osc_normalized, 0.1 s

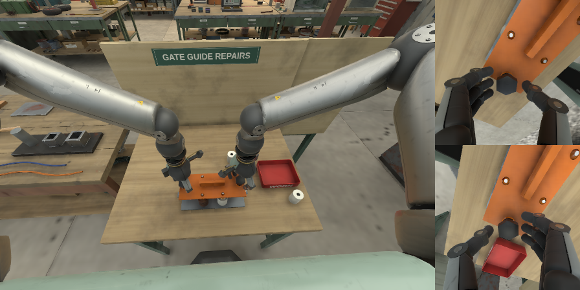R 414 -110 966, 0 0 -100, 87 50 0, 49, tips 0 -35 145, 23 33 146, 0 33 146, -23 33 146. L 418 109 964, 0 1 -100, -87 -49 -1, 50, tips 0 35 145, 23 -33 146, 0 -33 146, -23 -33 146. Base. Camera 132 -5 1526, 64 -4 -77, -6 -100 0

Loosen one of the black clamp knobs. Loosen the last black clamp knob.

[0.000, 0.000, 0.000, 0.000, 0.000, 0.000, 0.24, 0.000, 0.013, -0.001, 0.000, -0.011, 0.001, 0.000, -0.011, 0.001, 0.000, -0.011, 0.001, 0.000, 0.000, 0.000, 0.000, 0.000, 0.000, 0.23, 0.000, -0.013, -0.001, 0.000, 0.010, 0.000, 0.000, 0.010, 0.000, 0.000, 0.010, 0.000, 0.000, 0.000, 0.000]
